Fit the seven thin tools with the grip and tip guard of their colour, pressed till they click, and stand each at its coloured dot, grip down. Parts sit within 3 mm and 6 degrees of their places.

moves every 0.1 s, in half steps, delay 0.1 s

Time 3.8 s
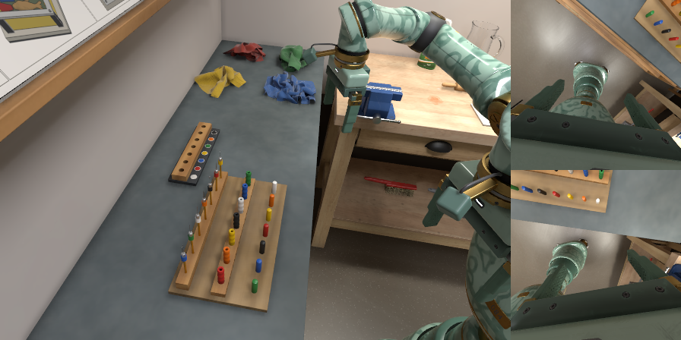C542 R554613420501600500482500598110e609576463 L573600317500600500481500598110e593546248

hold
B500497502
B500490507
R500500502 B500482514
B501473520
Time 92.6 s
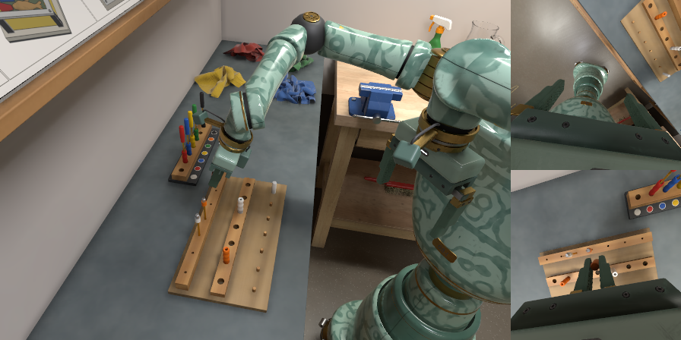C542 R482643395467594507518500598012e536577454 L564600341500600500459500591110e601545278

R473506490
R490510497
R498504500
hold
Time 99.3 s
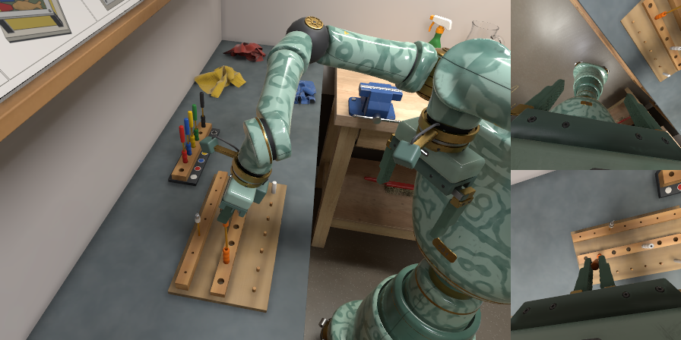C542 R491637364466594506519500598012e531571428 L564600341500600500459500591110e601545278

hold
hold
hold
R498504500
R498510500
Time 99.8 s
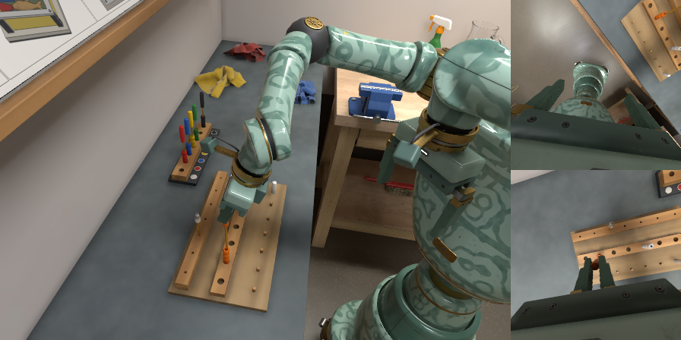C542 R491637364466594506518500598012e531571428 L564600341500600500459500591110e601545278

R500514502
R500520502
R500530500
R500538500e498514494
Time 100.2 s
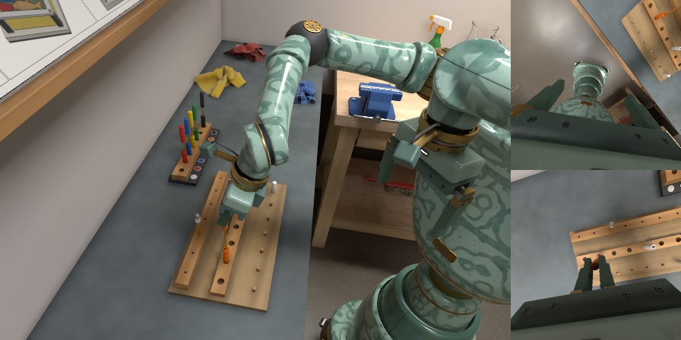C542 R490641364466594506518500598012e530573428 L564600341500600500459500591110e601545278

R500538500
R500540502
R502542502
R500538502
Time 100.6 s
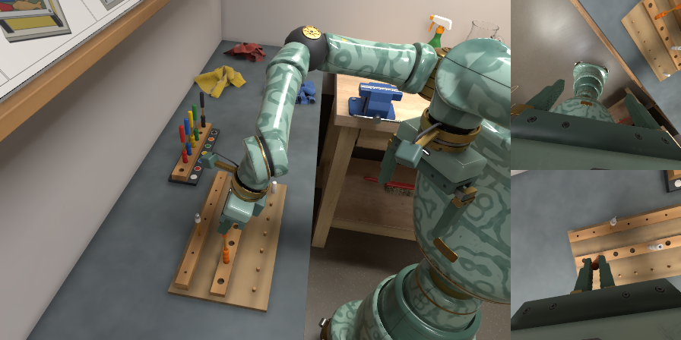C542 R491647364466594506518500598012e530576427 L565600341500600500459499591110e601545278

R500524502
hold
hold
hold
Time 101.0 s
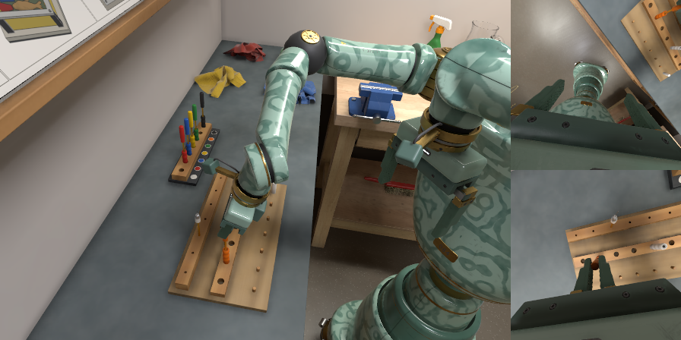C542 R491649364465594506518500598012e530577427 L565600341500600500459500591110e601545278

R498504502
R498484504
R498452504
R500428506
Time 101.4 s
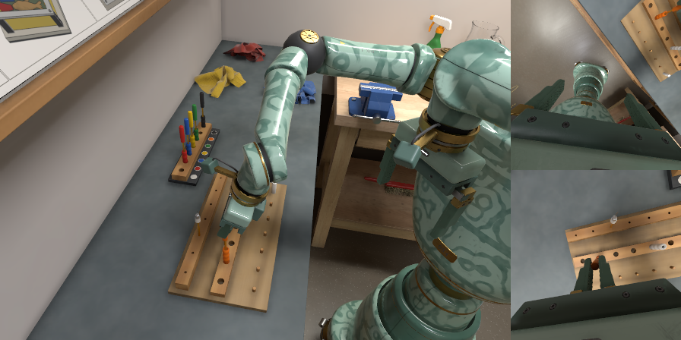C542 R490649364466594506518500598012e530577427 L564600341500600500459500591110e601546278

R502440520
R495464539
R487486567
R483496592
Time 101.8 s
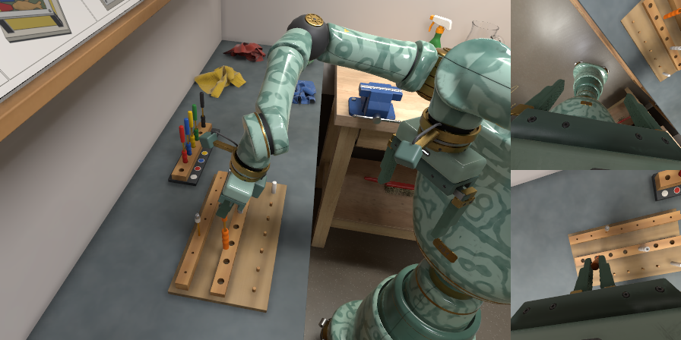C542 R490637369466594506518500598012e531571433 L565600341500600500459499591110e601545278

R482498604
R484498606
R484500606
R482500604
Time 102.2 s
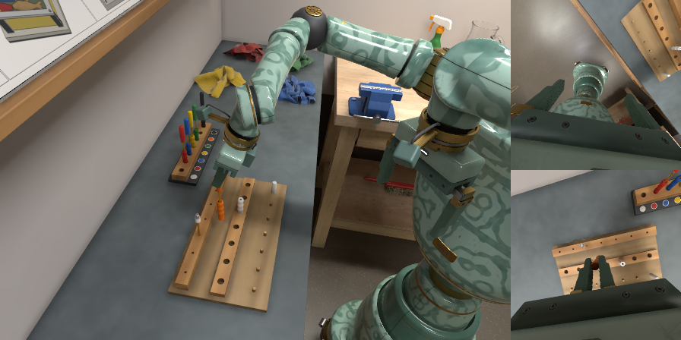C542 R486636391466594506518501598012e535573452 L564600341500600500459500591110e601545278

R482500604
R484498606
R484498606e539512563
R484500606e541510557
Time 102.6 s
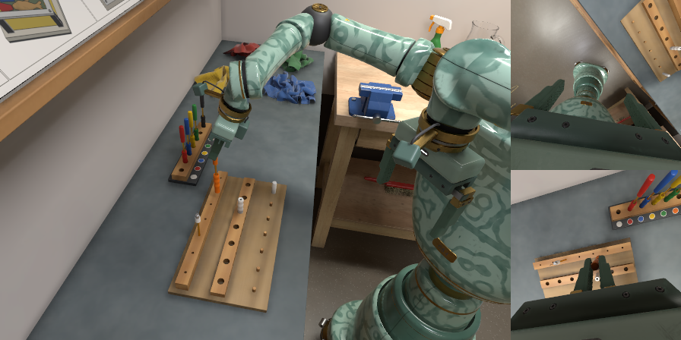C542 R482636413467594505518501598012e543576468 L564600341500600500459500591110e601545278

R486500605
R488500605
R488500605
R488498605
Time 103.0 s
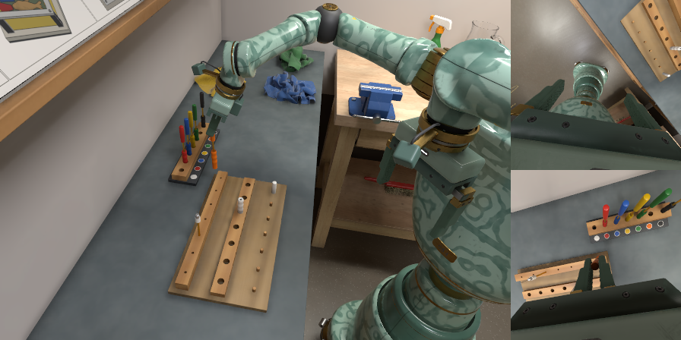C542 R478636437467594505518501598012e552580480 L564600341500600500459500591110e601545278

R488498605
R486498603
R484500604
R478500602
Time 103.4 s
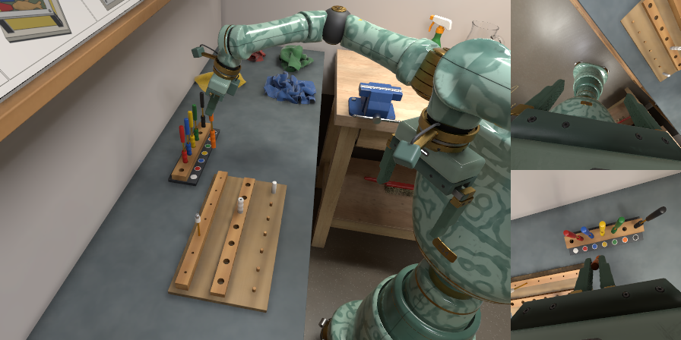C542 R475636460467594505518501598012e559583487 L564600341500600500459500591110e601545278

R463500591
R450500576
R452510554e461490469
R464520533
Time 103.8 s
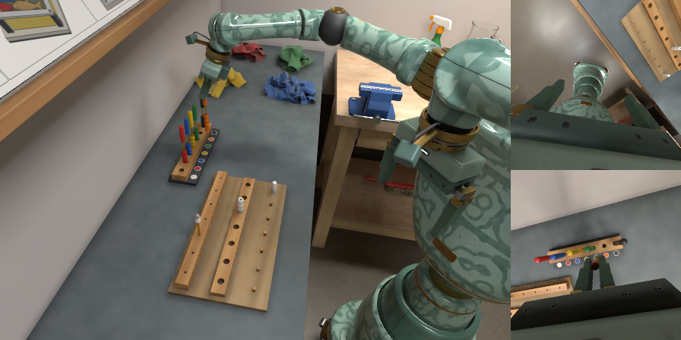C542 R467637480467594505518501598012e557583485 L565600341500600500459500591110e601545278

R479520516
R492522505
R498514500
R500506498
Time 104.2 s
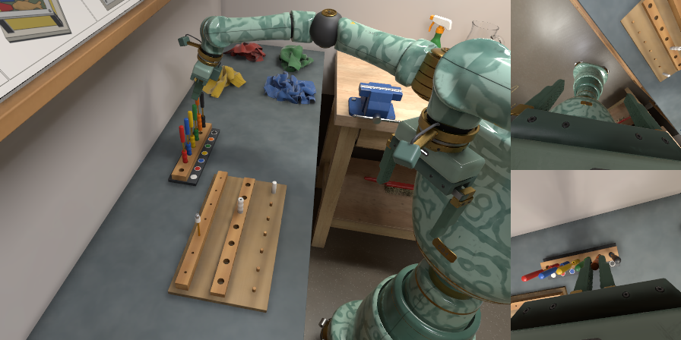C542 R462642485466594506518500598012e552583480 L564600341500600500459500591110e601545278

hold
hold
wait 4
R500498498
hold
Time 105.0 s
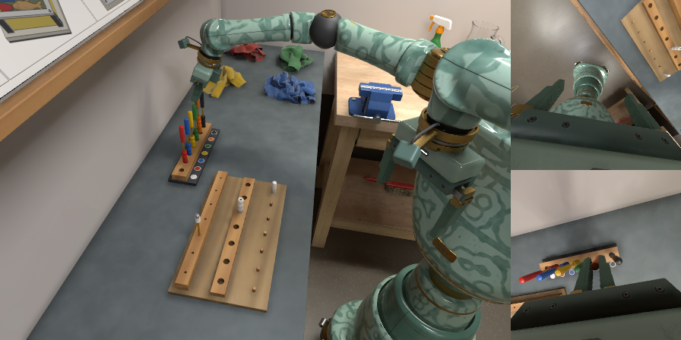C542 R461642485466594506518500598012e552583480 L564600341500600500459500591110e601545278

hold
hold
R502500500
R502504502
R502510502
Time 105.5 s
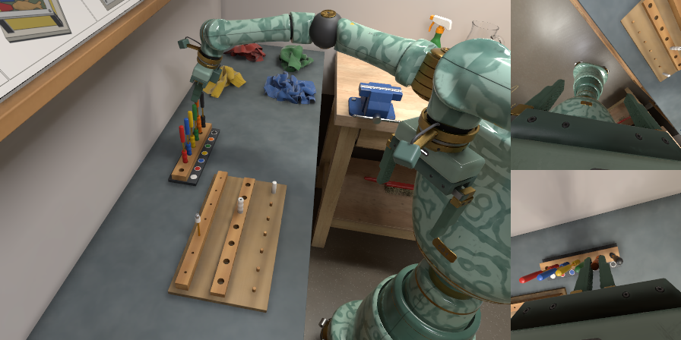C542 R461643485466594506518500598012e552583480 L564600341500600500459500591110e601545278

R502516500
R502524500
R500528500
R500516500
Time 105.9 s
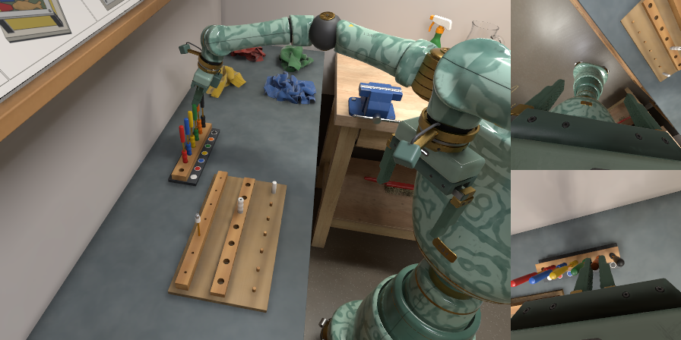C542 R462647485466594506518500598012e552585480 L564600341500600500459500591110e601545278

hold
hold
R502500500500500500516
hold
